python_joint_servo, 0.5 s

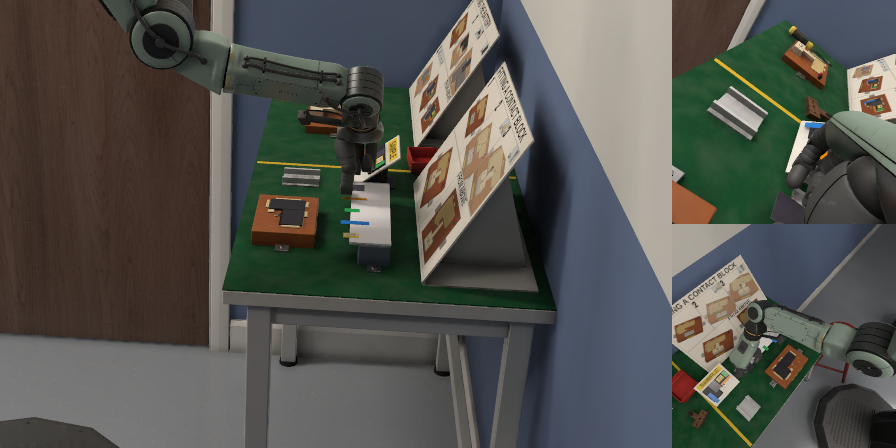R joints 12 28 53 39 -78 -89, 652 5 45, 1 2 -100, 36 93 2, 22, tips 22 28 129, 23 85 130, 8 52 90, -14 48 80. Torso joints 787. Base. Camera 30 -1814 861, 29 86 -42, 96 -29 5
arm.servo_j([0.217, 0.496, 0.919, 0.672, -1.355, -1.550])
arm.gripper.move(0.022)
arm.move_thumb(0.022, 0.028, 0.129)
arm.move_index(0.023, 0.085, 0.130)
arm.move_middle(0.008, 0.052, 0.090)
arm.move_ring(-0.014, 0.048, 0.080)
torso.move(0.787)
base.move(0.000, 0.000, 0.000)

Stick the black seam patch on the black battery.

arm.servo_j([0.211, 0.508, 0.875, 0.677, -1.325, -1.566])
arm.move_thumb(0.023, 0.028, 0.128)
arm.move_index(0.022, 0.084, 0.131)
arm.move_middle(0.008, 0.053, 0.089)
arm.move_ring(-0.013, 0.048, 0.079)
